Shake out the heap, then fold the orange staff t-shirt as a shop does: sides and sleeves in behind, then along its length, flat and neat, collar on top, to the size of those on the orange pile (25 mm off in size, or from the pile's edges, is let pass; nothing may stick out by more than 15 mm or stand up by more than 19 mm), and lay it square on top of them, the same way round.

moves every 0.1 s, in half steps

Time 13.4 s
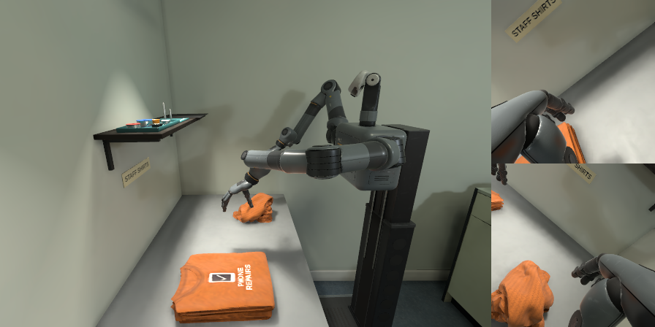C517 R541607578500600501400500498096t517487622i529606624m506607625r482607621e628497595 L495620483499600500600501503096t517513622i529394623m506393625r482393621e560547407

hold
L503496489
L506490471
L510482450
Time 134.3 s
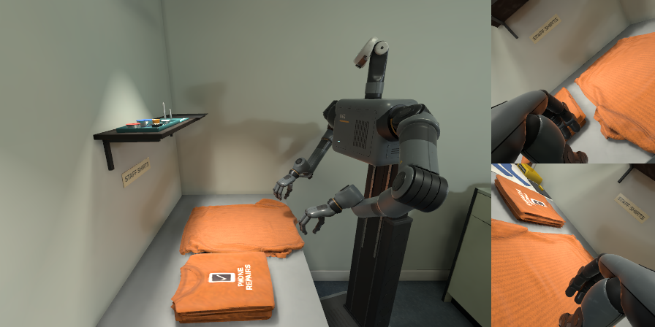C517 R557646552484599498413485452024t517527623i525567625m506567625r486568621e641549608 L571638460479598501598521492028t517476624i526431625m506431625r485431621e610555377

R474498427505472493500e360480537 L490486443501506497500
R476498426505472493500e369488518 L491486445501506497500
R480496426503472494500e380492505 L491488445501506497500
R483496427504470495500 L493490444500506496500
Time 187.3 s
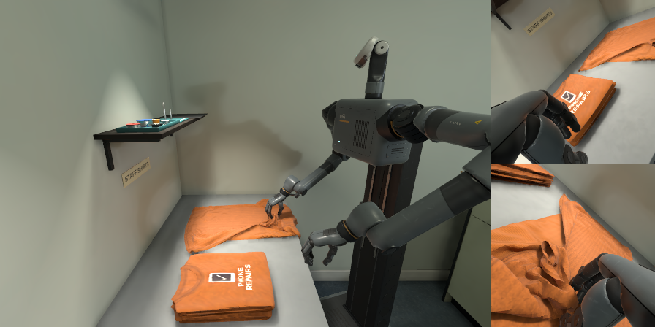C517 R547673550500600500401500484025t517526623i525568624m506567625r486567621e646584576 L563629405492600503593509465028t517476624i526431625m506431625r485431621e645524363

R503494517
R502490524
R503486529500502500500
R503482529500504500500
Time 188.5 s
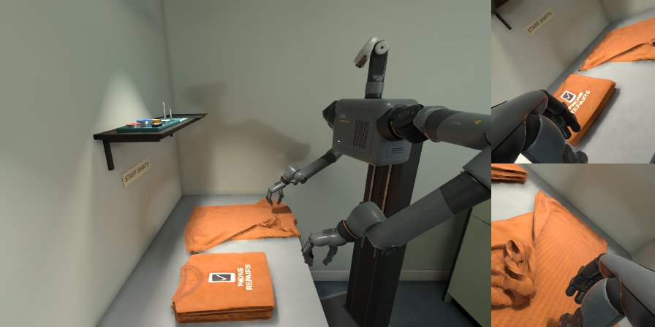C517 R549658564500600500400500496025t517526623i525568624m506567625r486567621e652575584 L563629405492600503593509465028t517476624i526431625m506431625r485431621e645524363

R500484504
R499490503
hold
hold
hold
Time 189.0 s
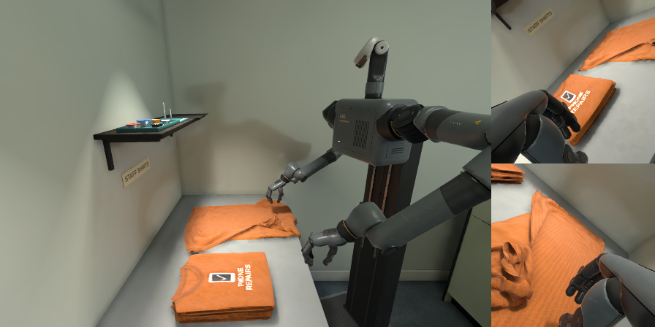C517 R548656564500600500400500497025t517526623i525568624m506567625r486567621e652575584 L563629405492600503593509465028t517476624i526431625m506431625r485431621e645524363

R494500485500504500500t500498500i500501500m500502500r500502500
R487500470500510500500
R481500455500514500500
R478500446500518500500i500501500
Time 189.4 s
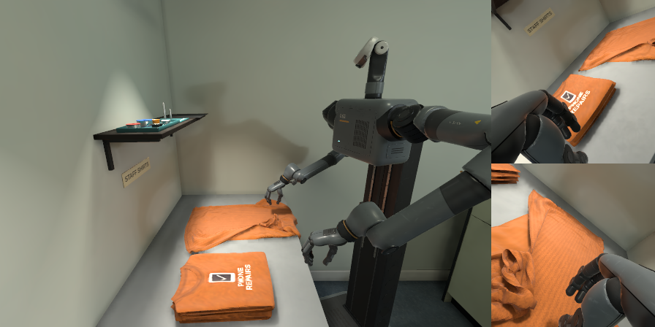C517 R546657559500600500400500503027t517525623i525568624m506569625r485569621e652580578 L563629405491600503593509465028t517476624i526431625m506431625r485431621e645524363

R474500443500520500500
R476502447500518500500
R478504450500518500500e479530456
R479504452500518500500e473524474
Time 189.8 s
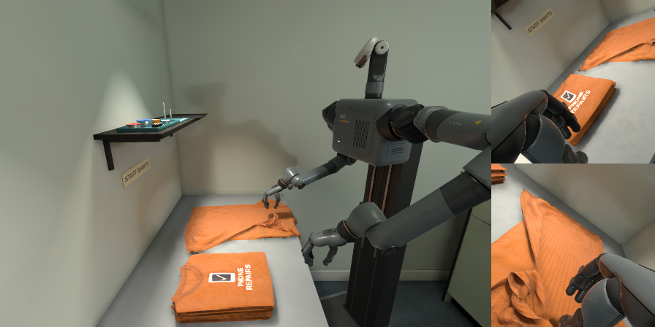C517 R541657547500600500402500518028t517525623i526569624m506569625r485569621e648588565 L563629404491600503593509465028t517476624i526431625m506431625r485431621e645524363

R480502454500518500500e470520480
R481504455500518500500e469518483
R482504457500518500500e467518487
R483504459500518500500e466516490
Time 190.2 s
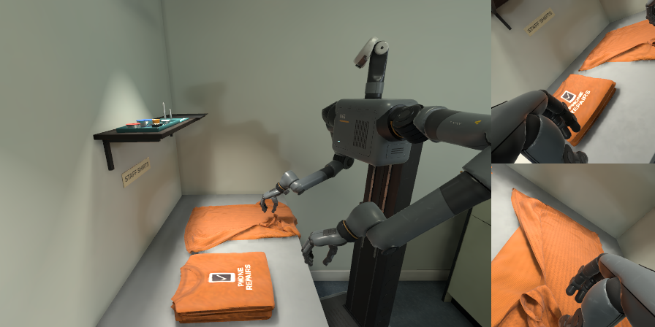C517 R537658537500600500405500531028t517525623i526569624m506569625r485569621e642592561 L563629405491600503593509465028t517476624i526431625m506431625r485431621e645524363

R484506461500518500500e463514492
R483508463500518500500e461514493
R484512465500518500500e460514491
R486518464500518500500e458512492
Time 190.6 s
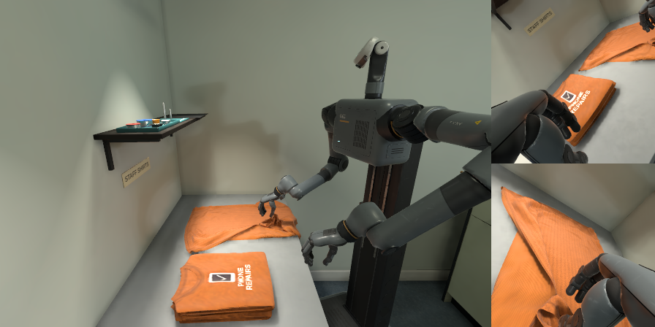C517 R533660529500600501410499545028t517525623i526569624m506569625r485569621e633595559 L563629405491600503593509465028t517476624i526431625m506431625r485431621e645524363

R489532469498516501500e458510495
R490544478498514501500e460510495
R493546488499510498500e469506495
R498540497
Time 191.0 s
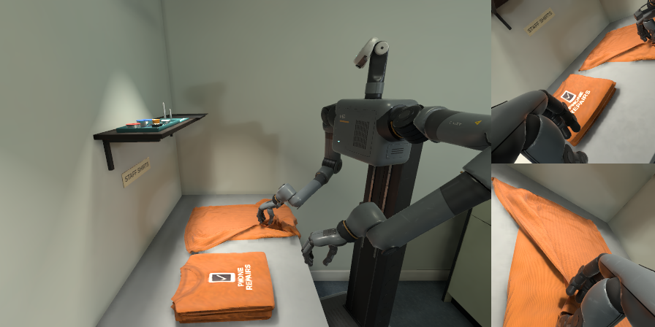C517 R531668524500600500416500554028t517525623i526569624m506569625r485569621e625597557 L563629404492600503593509465028t517476624i526431625m506431625r485431621e645524363

R500532500e488500503
R500524500e487500510
R500512500
hold
